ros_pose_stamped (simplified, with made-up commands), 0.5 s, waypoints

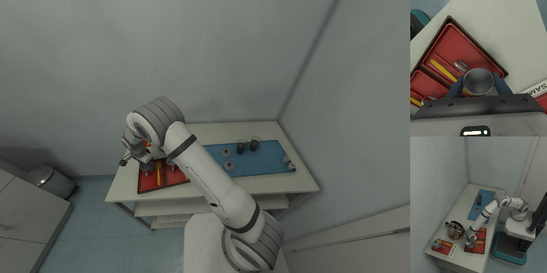R 442 453 889, 0 0 -100, 51 86 0, 65. Base. Camera 4 146 1571, 69 -4 -72, -6 -100 0
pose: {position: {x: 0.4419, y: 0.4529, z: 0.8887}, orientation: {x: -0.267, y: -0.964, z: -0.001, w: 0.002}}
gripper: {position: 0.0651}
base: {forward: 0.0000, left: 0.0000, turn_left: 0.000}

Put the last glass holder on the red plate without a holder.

pose: {position: {x: 0.4415, y: 0.4525, z: 0.8851}, orientation: {x: -0.268, y: -0.963, z: -0.001, w: 0.002}}
gripper: {position: 0.0573}
base: {forward: 0.0001, left: 0.0000, turn_left: 0.000}
